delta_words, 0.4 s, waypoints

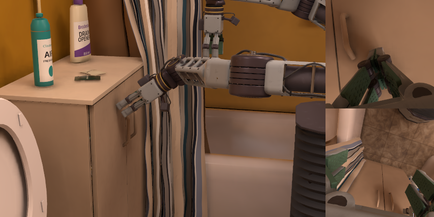R 171 364 1827, 0 100 0, -23 0 -97, 112. L -126 500 1680, -79 58 19, -24 -1 -97, 0. Camera 1220, 0 29 96, 100 0 0

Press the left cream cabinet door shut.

R right 0 tipaway 0 L right 1 tipaway 0 open 1
